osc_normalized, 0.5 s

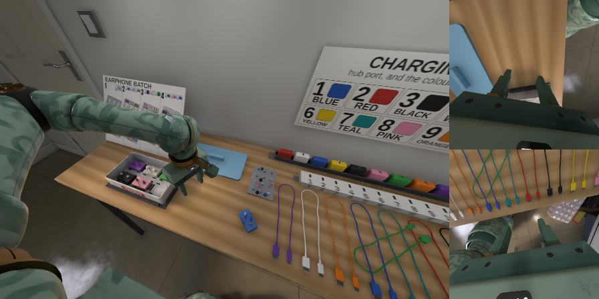R 304 -439 931, 1 0 -100, 0 -100 0, 56. L 402 209 847, 1 1 -100, -91 42 0, 52. Base. Camera 196 27 1256, 67 24 -70, 34 -94 0

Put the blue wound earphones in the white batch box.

[0.000, 0.000, 0.000, 0.000, 0.000, 0.000, -0.02, -0.003, -0.753, -0.001, 0.002, 0.007, -0.371, 0.05, 0.000, 0.000, 0.000]
